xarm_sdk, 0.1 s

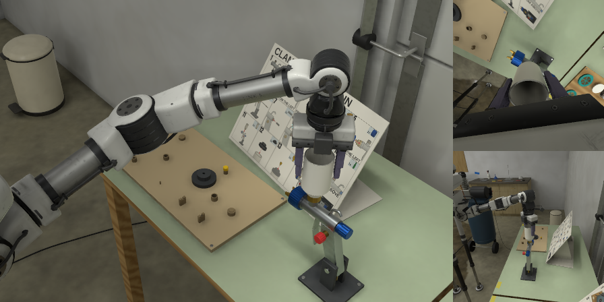R 747 -390 273, 0 0 -100, 47 -88 0, 63. Base. Camera -36 -702 1030, 63 42 -65, 55 -83 -1
arm.set_servo_cartesian([746.9, -390.2, 273.2, -180.0, 0.0, 27.9])
arm.set_gripper_position(487)
base.move(0.0, 0.0, 0.0)

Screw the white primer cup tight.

arm.set_servo_cartesian([746.8, -390.2, 273.2, -180.0, 0.0, 27.8])
arm.set_gripper_position(568)
base.move(0.0, -0.1, 0.0)
